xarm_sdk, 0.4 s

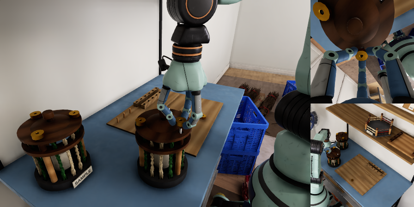R 241 194 1010, 0 1 -100, -86 -51 0, 20, tips 0 -19 146, 15 8 146, -15 9 146. Base. Camera 103 558 1258, 44 -77 -47, -87 -50 0
arm.set_servo_cartesian([240.6, 193.6, 1009.6, -179.8, 0.2, -59.0])
arm.set_gripper_position(120)
arm.move_thumb(0.0, -19.2, 146.2)
arm.move_index(15.3, 8.0, 146.0)
arm.move_middle(-15.2, 8.7, 145.6)
base.move(0.0, 0.0, 0.0)

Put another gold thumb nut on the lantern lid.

arm.set_servo_cartesian([239.9, 193.4, 1000.5, -179.8, 0.2, -59.5])
arm.set_gripper_position(33)
arm.move_thumb(0.0, 1.5, 135.4)
arm.move_index(-8.1, -7.5, 129.9)
arm.move_middle(6.3, -6.7, 130.5)
